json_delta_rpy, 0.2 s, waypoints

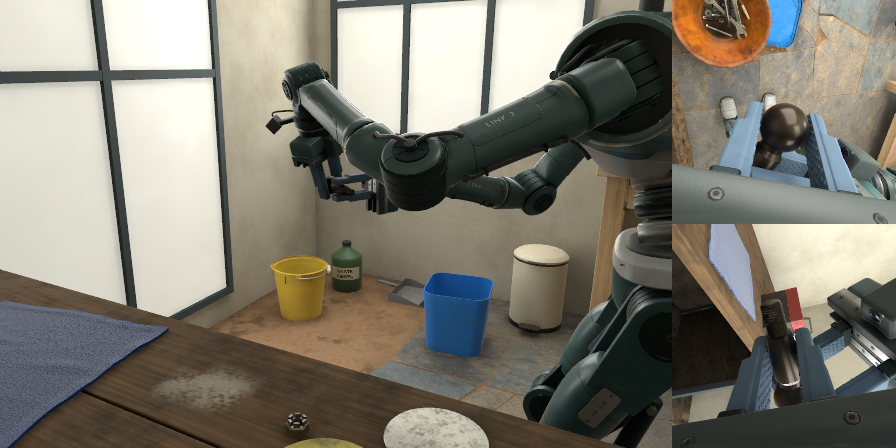R 488 231 165, 49 87 -1, 1 1 100, 20. L 520 207 163, -2 -38 -92, -15 -91 38, 34. Camera 11 1098 382, 47 -84 -28, -87 -49 -1

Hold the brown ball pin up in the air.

{"right": {"position": {"x": 0.0, "y": 0.0, "z": 0.8}, "rotation": {"roll": 0.1, "pitch": -0.1, "yaw": 0.0}, "grip": 0.00}, "left": {"position": {"x": -0.9, "y": -0.5, "z": -1.0}, "grip": 0.45}}
